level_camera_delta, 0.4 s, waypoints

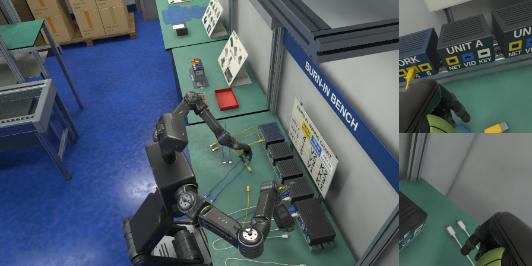R 298 1329 700, 15 99 7, 37 0 -93, 12, tips 15 28 125, 15 66 125, 6 43 74, -10 41 66, -21 40 59. L 168 1441 1196, 15 94 -31, -91 0 -42, 12, tips 15 -28 124, 15 -66 125, 7 -44 74, -10 -40 66, -21 -39 59. Base. Camera 1498, -6 70 71, 100 8 0

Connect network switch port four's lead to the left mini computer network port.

R500500499500500500499t500500500i500500500m500500500r500500500l500500500 L512534476500500500503t500502500i500498500m500500500r500500500l501500500 B500500500
